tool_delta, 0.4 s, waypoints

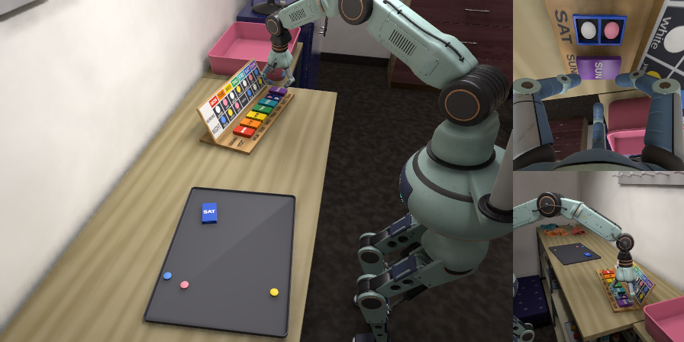R 95 682 1359, 6 98 19, -60 -12 79, 55, tips 0 -36 139, 31 18 138, -30 17 137. Base. Camera 741, 0 64 77, 100 0 0

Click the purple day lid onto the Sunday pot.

R501499509500500500494t500504496i497498494m502498496 B500500500
